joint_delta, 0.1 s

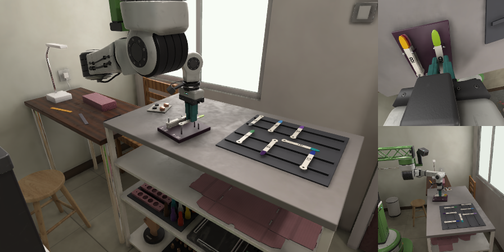R joints -87 77 98 124 -75 -91 -27, 632 134 922, 0 0 -100, -19 -98 0, 15. Torso joints 438. Base. Camera -81 -412 1321, 71 56 -44, 61 -79 -1

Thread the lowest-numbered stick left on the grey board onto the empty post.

R498496506497507503503495 B500500500
